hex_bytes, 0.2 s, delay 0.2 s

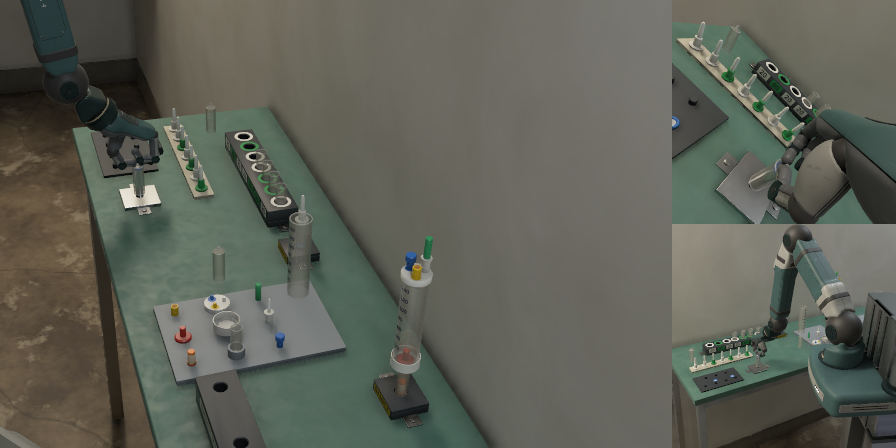R -325 912 1515, 1 100 1, 92 -1 40, 0, tips 18 38 103, 19 57 104, 6 44 73. Base. Camera 980, 3 56 83, 100 -6 0

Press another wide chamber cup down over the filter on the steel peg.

81681D7A37B892898ED6F7F87928027FA869805801801818800800800
